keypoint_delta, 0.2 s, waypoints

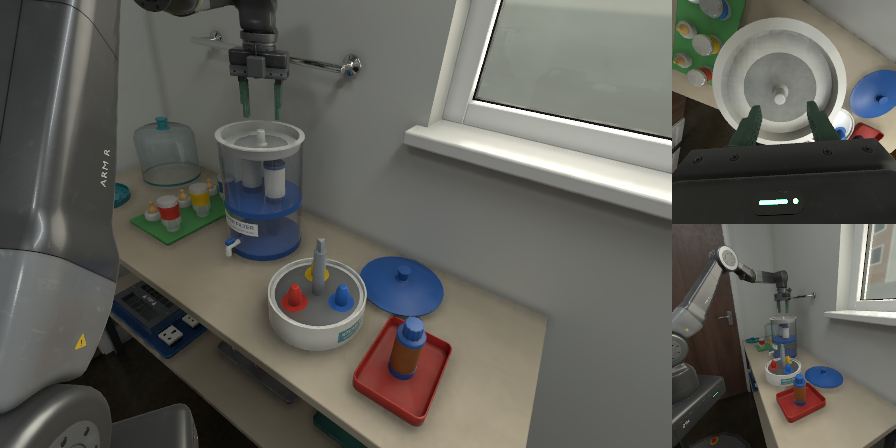R -143 215 738, 0 100 0, 100 0 -3, 56. Base. Camera 1297, 4 55 83, 100 -8 0

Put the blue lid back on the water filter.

R533480485501500506500500495 B500500500
